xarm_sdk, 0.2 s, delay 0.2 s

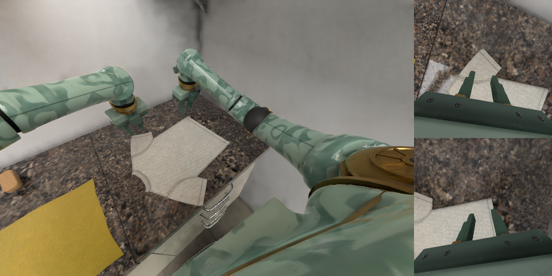R 631 -226 501, 24 7 -97, 31 -95 0, 36. L 609 -3 503, 24 8 -97, 30 -96 0, 36. Base. Head -31 49. Camera 147 -42 878, 56 -34 -75, -52 -85 0
right.set_servo_cartesian([631.5, -225.8, 500.9, 179.7, -14.6, 17.9])
right.set_gripper_position(280)
left.set_servo_cartesian([608.6, -3.1, 503.2, -180.0, -14.7, 17.2])
left.set_gripper_position(277)
base.move(0.0, 0.0, 0.0)
head.move(-31.5, 48.7)

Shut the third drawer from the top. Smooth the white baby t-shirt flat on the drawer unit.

right.set_servo_cartesian([631.5, -225.4, 501.0, 179.7, -14.6, 17.9])
left.set_servo_cartesian([608.7, -2.7, 503.1, -180.0, -14.7, 17.2])
base.move(5.1, -0.9, -0.2)
